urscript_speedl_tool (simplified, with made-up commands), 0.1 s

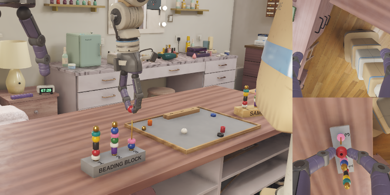R -30 256 896, 8 100 4, 51 -1 -86, 15, tips 0 -16 146, 0 16 146. L -191 103 506, 0 100 0, 36 0 93, 126, tips 0 75 146, 0 -74 147. Base. Camera 410, 1 25 97, 100 -4 0

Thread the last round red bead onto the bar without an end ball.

right: speedl(in_tool([-0.015, -0.004, 0.019, 0.00, 0.00, 0.00]), a=5)
right: rq_move(254)
right: set_thumb([0.000, 0.000, 0.000])
right: set_index([0.000, 0.000, 0.000])
left: speedl(in_tool([0.000, 0.000, 0.000, 0.00, 0.00, 0.00]), a=5)
left: rq_move(0)
left: set_thumb([0.000, 0.000, 0.000])
left: set_index([0.000, 0.000, 0.000])
set_base([0.000, 0.000, 0.00])
